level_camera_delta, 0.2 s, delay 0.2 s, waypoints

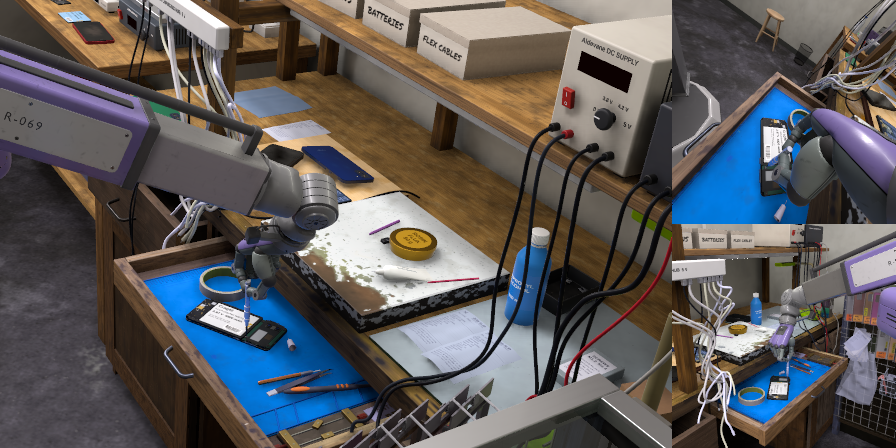R -53 847 1279, -6 98 -17, -55 11 83, 0, tips 18 39 103, 20 56 103, 7 33 70, -8 29 64, -17 31 56. Camera 934, 5 48 88, 99 -10 0

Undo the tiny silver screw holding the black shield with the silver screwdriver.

R501502500499461500500t502519485i503485491m500500500r500499499l501500500
